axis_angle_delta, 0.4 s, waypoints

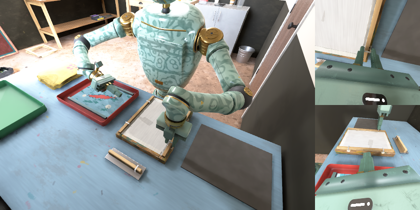R 477 -39 901, 0 94 -34, 96 10 28, 0. L 554 281 861, -1 -1 -100, -2 100 -1, 20. Base. Camera 861 386 1349, -64 -35 -68, -51 86 3

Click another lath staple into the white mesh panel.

left position: 0.0 0.0 -0.9; rotation: 0.29 -0.86 -0.42 0.1; gripper: 0.0
